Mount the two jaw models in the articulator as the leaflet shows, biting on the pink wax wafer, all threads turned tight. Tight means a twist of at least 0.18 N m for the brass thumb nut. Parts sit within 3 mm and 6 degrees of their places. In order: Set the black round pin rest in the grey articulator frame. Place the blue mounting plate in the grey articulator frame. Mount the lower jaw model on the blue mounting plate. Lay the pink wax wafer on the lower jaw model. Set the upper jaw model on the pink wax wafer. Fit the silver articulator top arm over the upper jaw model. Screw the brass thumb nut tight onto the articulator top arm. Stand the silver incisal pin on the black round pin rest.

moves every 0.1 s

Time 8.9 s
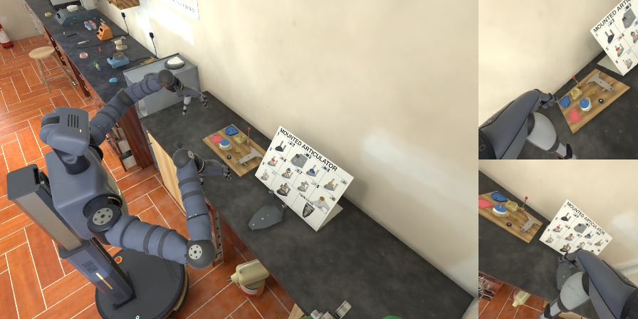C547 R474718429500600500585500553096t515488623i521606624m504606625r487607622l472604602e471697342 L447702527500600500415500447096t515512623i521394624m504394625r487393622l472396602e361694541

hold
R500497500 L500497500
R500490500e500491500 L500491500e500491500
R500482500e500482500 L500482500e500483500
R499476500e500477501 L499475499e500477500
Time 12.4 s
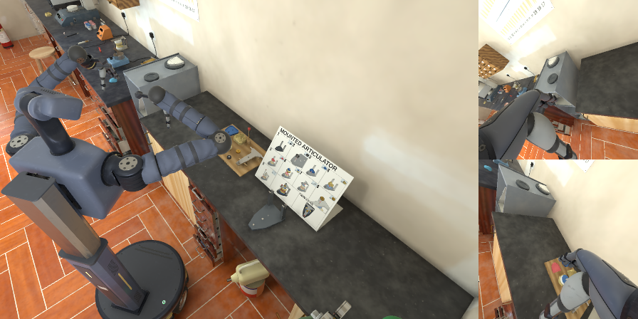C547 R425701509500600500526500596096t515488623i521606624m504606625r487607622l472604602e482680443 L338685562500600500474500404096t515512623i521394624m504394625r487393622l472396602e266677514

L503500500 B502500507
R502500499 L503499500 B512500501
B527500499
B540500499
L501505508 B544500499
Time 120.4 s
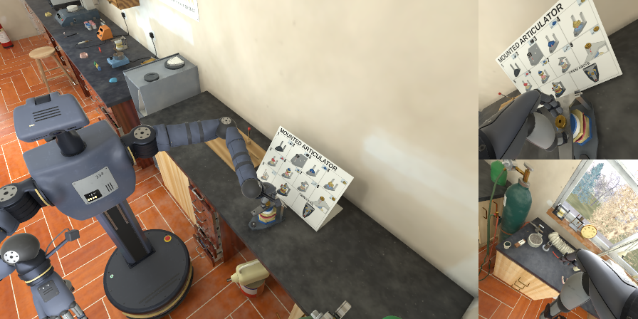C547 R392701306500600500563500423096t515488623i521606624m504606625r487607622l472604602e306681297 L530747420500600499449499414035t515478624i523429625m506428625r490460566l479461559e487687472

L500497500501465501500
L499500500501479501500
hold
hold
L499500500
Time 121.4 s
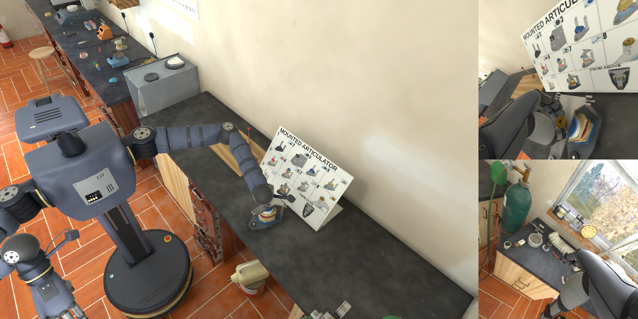C547 R392701306500600500563500423096t515488623i521606624m504606625r487607622l472604602e305680297 L530746420500600500481500402020t515471625i524436626m506436626r490460566l479461559e489687465

Lt502481493i498507497m500506496r500500497l500500497
L500500500t503472488i498512495m500511494l501500497
L500502500t503475490r500500497
L500504501t503474490i498514496m499513495r500500497l501499498
L500504501r500500497l500500498
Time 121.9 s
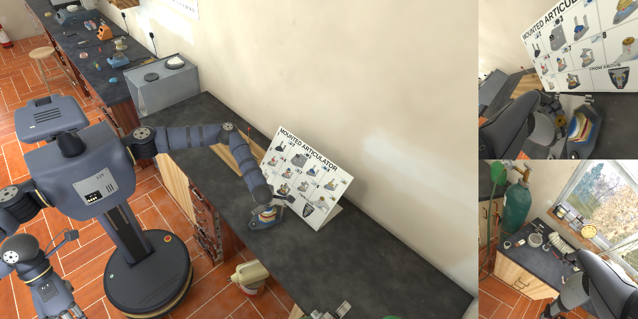C547 R392701306500600500563500423096t515488623i521606624m504606625r487607622l472604602e305680297 L530747420501600500481500402017t515468624i524437625m506437624r490460561l479460555e489688465

Lr500500497l500500498
L500504500500500501500r500500497l500500498
hold
Lr500499498l500499498
L500504500500508500500
L500504501500519501500e497497513
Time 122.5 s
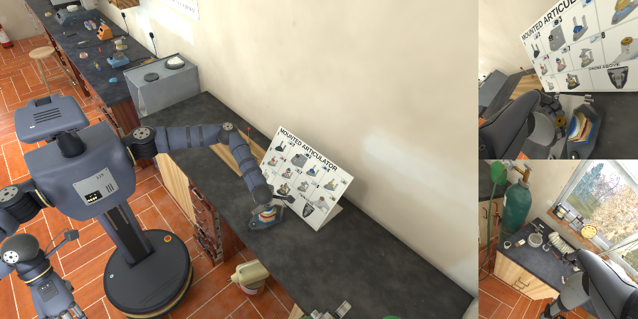C547 R392701306500600500563500423096t515488623i521606624m504606625r487607622l472604602e305680297 L530747420500600500476500403016t515468624i524437625m505437624r490459558l478459552e489688466

L500504501500532501500r499499499l500499499e495495521
L500504501500544500500e491495532
L499504501500551500500e486497541
L499504501500553501500t501474490m501511496r500498499e482499544
L500504502500553501500e479499545
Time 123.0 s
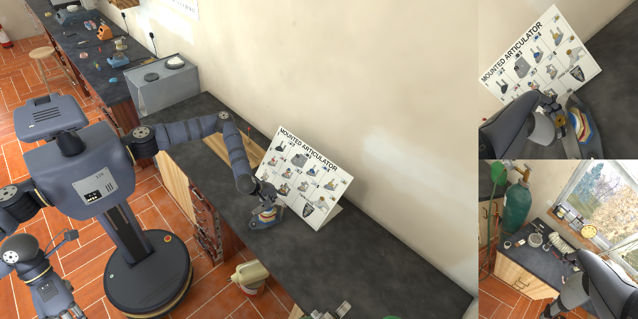C547 R392701306500600500563500423096t515488623i521606624m504606625r487607622l472604602e305679297 L530747420500600500414500448016t516468624i524437625m505437624r490458556l478458551e484685483

L499504502500553500500
L499504501500553500500
L499504501500553501500
L500504502499548501500
L500504502499542500500
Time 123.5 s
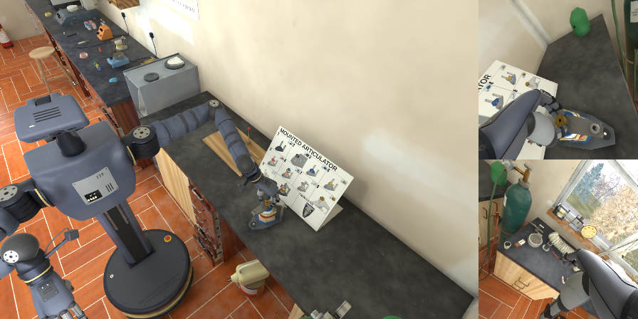C547 R392700306500600500563500423096t515488623i521606624m504606625r487607622l472604602e305679297 L530747420499600501405499532016t515468624i524437625m506437625r490457556l478458551e472684501

L499504502500539500500
L500504501500537500500
L500504501500536501500
L500504502500536501500
L500505502500537500500
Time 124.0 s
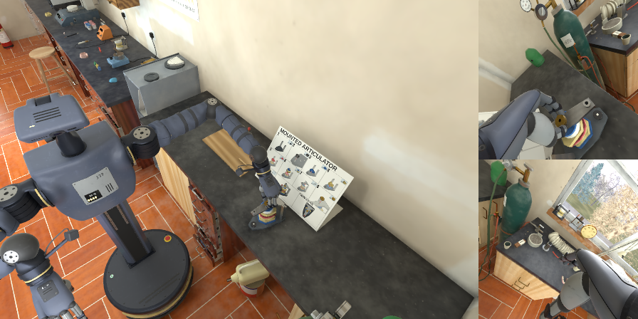C547 R392701306500600500563500423096t515488623i521606624m504606625r487607622l472604602e305679297 L530747421500600501454499589016t515468624i524437625m507437625r490457556l478458551e471684503

L500504501500538500500
L501504501500540501500
L501504501500546501500
L501504501500551500500e526502461
L501504501501553500500e526501453
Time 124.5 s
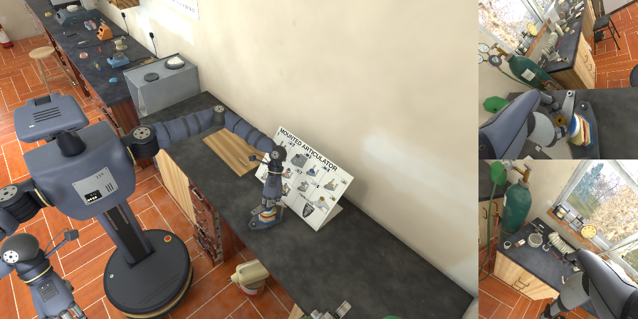C547 R392700306500600500563500423096t515488623i521606624m504606625r487607622l472604602e305679297 L531747421501600500532500595016t515468624i524437625m507437625r490457556l478458551e480685489

L501504500501553500500e525501447
L501504500501553501500e521502443
L501504500501553501500
L501504500501553500500
L500504500501550500500
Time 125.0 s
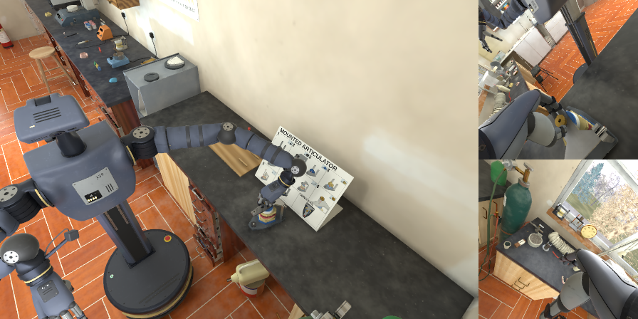C547 R392701306500600500563500423096t515488623i521606624m504606625r487607622l472604602e305679297 L531747420501600499597500526016t515468624i524437625m507437625r490457556l478458551e490686462

L500503500501540500500
L501503500501528500500
L501503501501514500500
hold
L500504501501501500500
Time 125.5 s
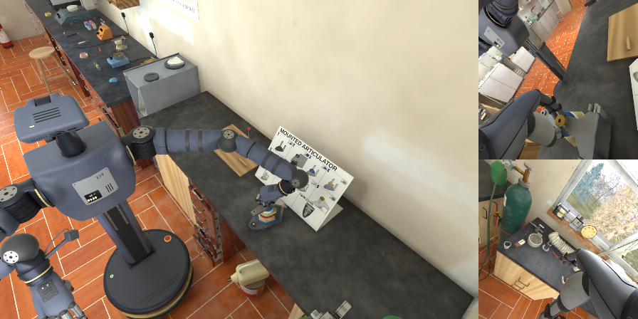C547 R392701306500600500563500423096t515488623i521606624m504606625r487607622l472604602e305679297 L531747420500600499599500484016t515468624i524437625m507437625r490457556l478458551e491687453

hold
L501503501t501483494i498509497m499508497
L501500501t500496499i500502499m500502499
L500499501t500501500i500499500m500499500
L500499501t500502500i500498500m501498500
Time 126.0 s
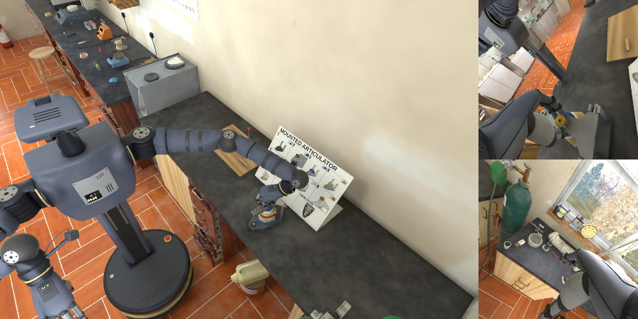C547 R392701306500600500563500423096t515488623i521606624m504606625r487607622l472604602e305679297 L531747420500600500599500483019t515470624i524436625m506436625r490457556l478458551e491686453

L500499500500497500500t500503500i500497500m500497500
L499499499500487500500t500506500i500495500m500495500r500500501l500500501e500496505
L498500499500475500500t500506500i500494500m500494500r500502504l501502503
L498500500500462500500i499497500m500496500r500501503l501503504
L499500500500452500500t500502500m500499500r500502506l500501503
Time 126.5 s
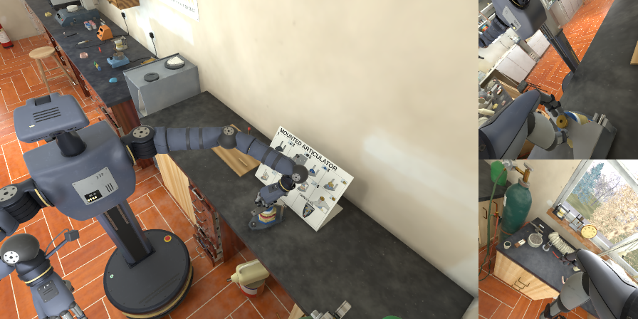C547 R392701306500600500563500423096t515488623i521606624m504606625r487607622l472604602e305679297 L530747420500600500598500518033t515476624i524429625m506429625r490459559l479460554e490686459

L500500501499448500500r500500504l500500502
L500499501499448500500r500500504l500500502
L499499500499448500500r500500502
L499499499499447499500r500500502l500500502
L499499500499447499500
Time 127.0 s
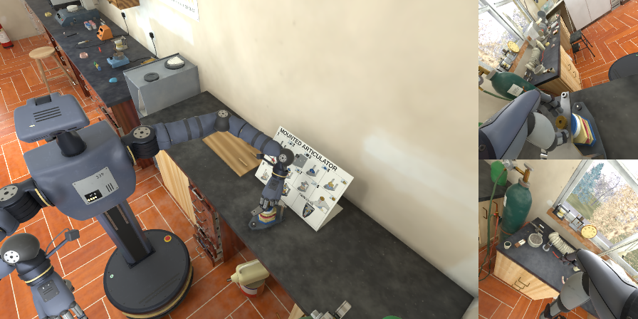C547 R392701306500600500563500423096t515488623i521606624m504606625r487607622l472604602e305679297 L530747420500600501540499592033t515477624i523429625m506429625r490459564l478461557e482686486

L500499500499449500500r500501501l501500502
L500499500499455500500r500501501
L500500500500460499500
L499500499500462499500l500500501e486500517
L499499499499463499500
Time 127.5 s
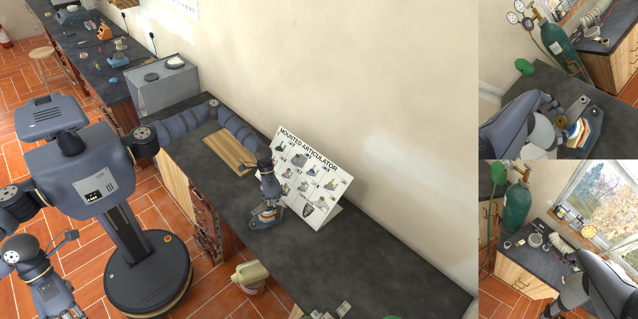C547 R392701306500600500563500423096t515488623i521606624m504606625r487607622l472604602e305679297 L530747420500600501460499591033t515477624i523429625m506429625r490460566l479461559e472684502

L500499500499464500500
L500500500500463500500
L500500499500462500500
L500499499500461500500
L500500500500456500500
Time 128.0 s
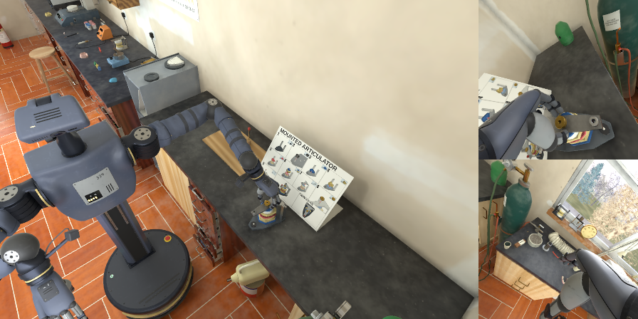C547 R392701306500600500563500423096t515488623i521606624m504606625r487607622l472604602e305680297 L530746420499600500410499544033t515477624i523429625m506429625r490460566l479461560e472684502

L501500500500450500500
Re500500501 L501500499501448500500e524501466
L501501499501447500500
L501500499501447500500e525499457
L499501500501447501500
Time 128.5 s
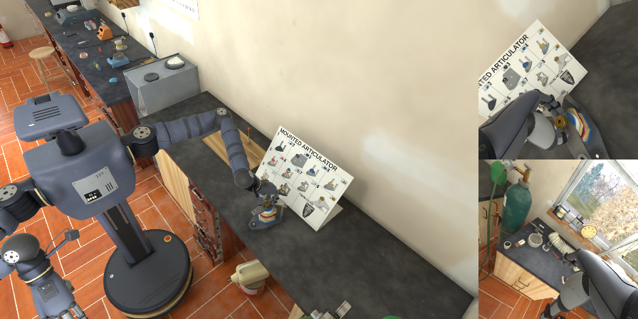C547 R392701306500600500563500423096t515488623i521606624m504606625r487607622l472604602e305680297 L530747420500600499412499453033t515477624i523429625m506429625r490460566l479461560e483685485

L500499500501447500500
L499501501502449501500e515501458
L499500500501458501500
L500498499501469501500
L499500500501482501500
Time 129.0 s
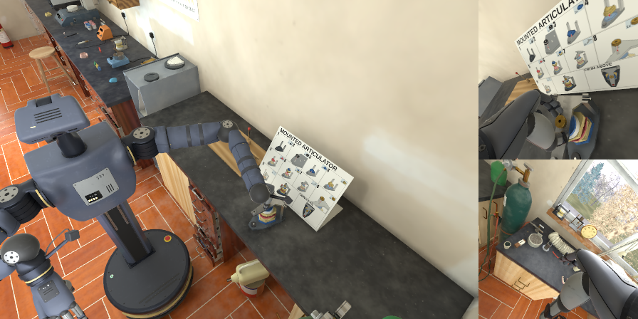C547 R392701306500600500563500423096t515488623i521606624m504606625r487607622l472604602e305680297 L531746420500600500475500403033t515477624i523429625m506429625r490460566l479461560e489686466

L499500501500493501500
hold
hold
Lt500497500i500503500m500503500
L500500499t500489500i500511500m500511500
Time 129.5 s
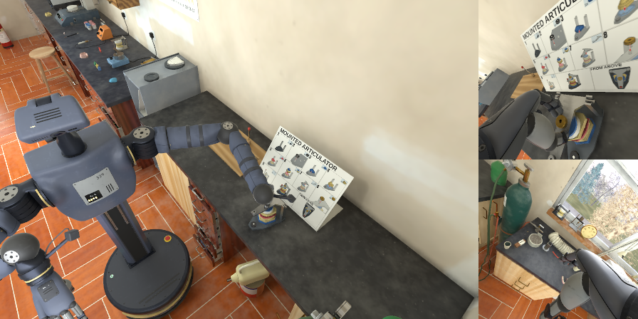C547 R392701306500600500563500423096t515488623i521606624m504606625r487607622l472604602e305680297 L530746420500600500481500402032t515477624i523430625m506430625r490460566l479461560e489687465

Lt500489500i500512500m500512500
Lt501497500i500501500m500501500
Lt501490496i499503498m500503497r500500498l500500498
Lt502479492i498508496m499508495r500500497
Lt503475490i498512495m499512494r500500497l501500497
